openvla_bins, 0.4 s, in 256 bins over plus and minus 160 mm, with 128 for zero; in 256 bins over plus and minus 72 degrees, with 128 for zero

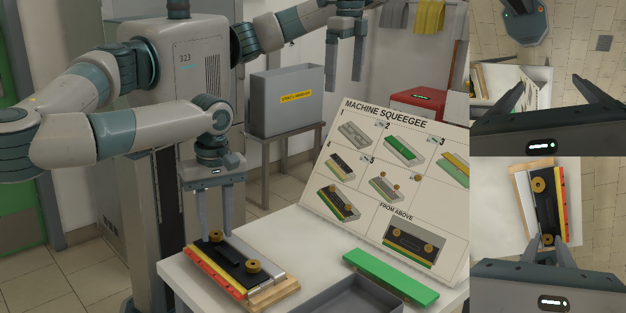R -40 159 937, 2 92 39, -95 15 -29, 39. L 285 -196 1162, 2 92 39, 66 -31 68, 128. Base. Camera 579, -2 -92 -39

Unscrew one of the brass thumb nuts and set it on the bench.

128 128 128 129 201 160 77 128 128 128 128 128 128 255 128 128 128
